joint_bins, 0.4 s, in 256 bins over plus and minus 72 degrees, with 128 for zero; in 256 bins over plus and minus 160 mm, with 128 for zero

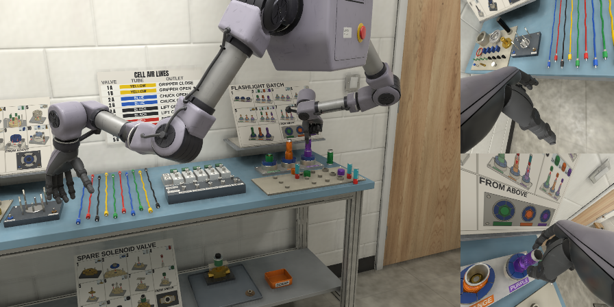R joints -27 40 108 -2 -81 99, 291 -547 985, 0 0 -100, 17 -99 0, 21, tips 14 21 124, 23 71 125, 5 44 68, -11 41 60, -27 38 54. L joints 18 27 85 27 -87 3, 492 451 1022, -37 -5 -93, -93 -7 37, 96, tips 15 12 123, 26 -105 124, 5 -106 125, -16 -106 122, -40 -102 103. Torso joints 662. Base. Camera -441 945 1402, 60 -75 -28, -79 -62 -3

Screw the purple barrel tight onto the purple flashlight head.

92 165 123 122 198 121 57 128 128 128 128 128 128 128 128 130 128 128 131 128 127 130 128 128 128 128 128 128 255 128 128 128 128 128 128 128 128 128 128 128 128 128 128 128 128 128 128 128
